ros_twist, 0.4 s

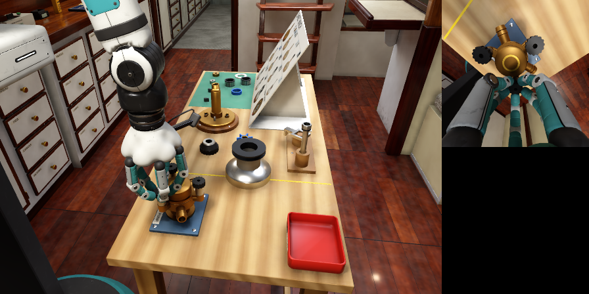R 445 56 102, 0 0 -100, 2 -100 0, 21, tips 0 -19 147, 19 -5 147, 10 16 147, -11 15 147, -18 -6 147. Base. Camera 685 -391 529, -20 80 -56, 97 23 -2

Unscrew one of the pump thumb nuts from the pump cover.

twist: {linear: {x: 0.001, y: 0.000, z: 0.001}, angular: {x: 0.00, y: 0.00, z: 1.99}}
gripper: {position: 0.006}
thumb: {thumb_x: 0.000, thumb_y: 0.008, thumb_z: -0.002}
index: {index_x: -0.007, index_y: 0.001, index_z: -0.005}
middle: {middle_x: -0.003, middle_y: -0.008, middle_z: -0.005}
ring: {ring_x: 0.006, ring_y: -0.008, ring_z: -0.006}
little: {little_x: 0.008, little_y: 0.003, little_z: -0.006}
cmd_vel: {linear: {x: 0.000, y: 0.000}, angular: {z: 0.000}}
